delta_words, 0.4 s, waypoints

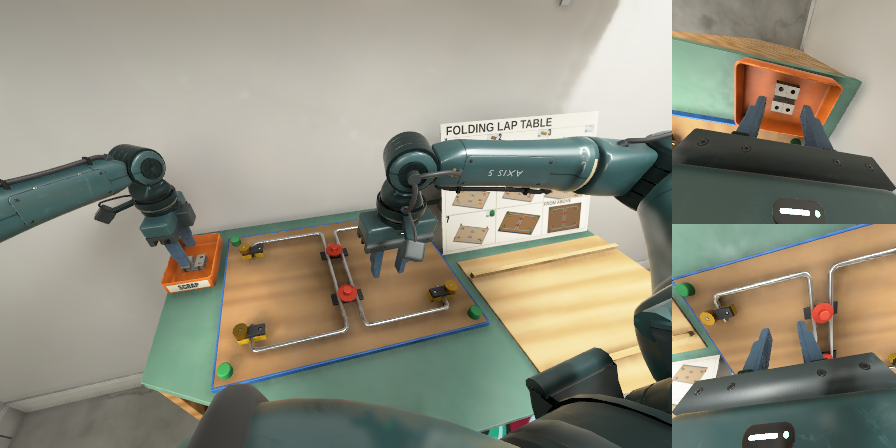R 94 366 298, 0 100 -1, -97 0 -24, 36. L -328 417 386, 1 100 0, -20 0 98, 49. Base. Head -19 41. Camera 472, 0 66 75, 100 0 0

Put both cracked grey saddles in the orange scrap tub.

R right 0 L left 24 up 55 near 39 tipaway 0 close 1 B500500500
